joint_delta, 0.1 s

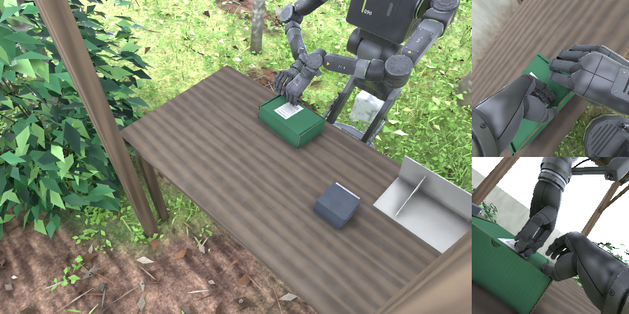R joints 15 43 -61 106 -71 -45 111, 469 -145 899, 79 17 -59, 58 12 81, 17, tips 17 34 123, 21 66 125, 4 65 125, -13 66 121, -28 68 109. L joints 69 8 -88 81 55 -70 57, 449 -84 898, -29 2 -96, -89 36 27, 14, tips 15 -32 125, 21 -61 125, 5 -61 127, -13 -62 121, -27 -64 109. Torso joints 377. Base. Camera 1454 580 1898, -44 -46 -77, -72 69 -1

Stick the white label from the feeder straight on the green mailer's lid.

R498492494477485504516539t500461501i500500500m500499500r500500500l500500500 L494499499491509501493501t500500500i500500500m500498502r500500501l500499500 B500500500
